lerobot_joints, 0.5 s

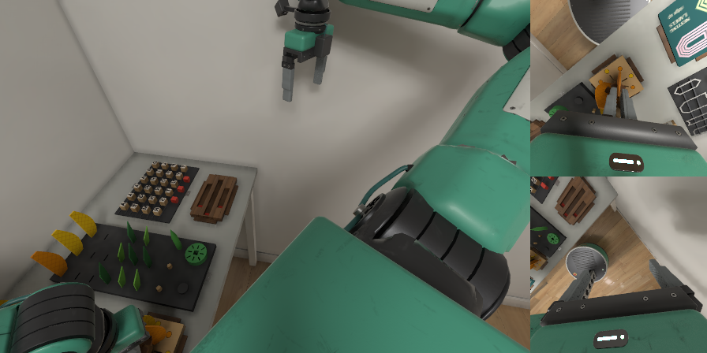R joints 15 111 -1 110 114 -96 18, 410 -527 402, 0 0 -100, 0 -100 0, 110. L joints 88 24 -105 134 77 -80 -82, 337 48 126, 1 0 -100, 23 97 0, 9. Torso joints 687. Base. Camera 109 -62 654, 47 -52 -71, -74 -67 0
{"right_j1.pos": 14.9, "right_j2.pos": 110.9, "right_j3.pos": -1.0, "right_j4.pos": 110.0, "right_j5.pos": 114.1, "right_j6.pos": -96.3, "right_j7.pos": 18.5, "right_grip.pos": 100, "left_j1.pos": 88.3, "left_j2.pos": 24.3, "left_j3.pos": -105.1, "left_j4.pos": 133.7, "left_j5.pos": 77.4, "left_j6.pos": -79.8, "left_j7.pos": -82.5, "left_grip.pos": 8, "t1.pos": 687.4, "forward.pos": 0.0, "left.pos": 0.0, "turn_left.pos": 0.0}

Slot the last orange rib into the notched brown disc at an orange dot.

{"right_j1.pos": 14.8, "right_j2.pos": 110.8, "right_j3.pos": -0.8, "right_j4.pos": 110.0, "right_j5.pos": 114.1, "right_j6.pos": -96.3, "right_j7.pos": 18.5, "right_grip.pos": 100, "left_j1.pos": 97.5, "left_j2.pos": 27.9, "left_j3.pos": -95.8, "left_j4.pos": 130.9, "left_j5.pos": 93.0, "left_j6.pos": -84.0, "left_j7.pos": -75.4, "left_grip.pos": 8, "t1.pos": 687.7, "forward.pos": 0.0, "left.pos": 0.0, "turn_left.pos": 0.0}
